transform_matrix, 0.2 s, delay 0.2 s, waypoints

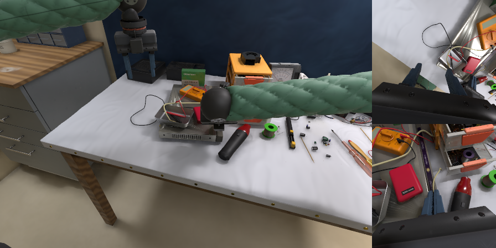R 680 60 806, 64 -2 -77, 15 -98 14, 3. L 642 323 977, 0 0 -100, 47 -88 0, 60. Camera 143 28 1232, 74 22 -64, 28 -96 0
right matrix: 0.757 0.146 0.637 0.680 0.205 -0.979 -0.019 0.060 0.621 0.145 -0.771 0.806; gripper: 0.003
left matrix: 0.881 0.474 -0.005 0.642 0.474 -0.881 -0.002 0.323 -0.005 0.000 -1.000 0.977; gripper: 0.060

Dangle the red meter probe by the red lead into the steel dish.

right matrix: 0.732 0.114 0.672 0.678 0.171 -0.985 -0.019 0.062 0.660 0.129 -0.740 0.803; gripper: 0.000
left matrix: 0.881 0.473 -0.003 0.641 0.473 -0.881 -0.005 0.323 -0.005 0.003 -1.000 0.976
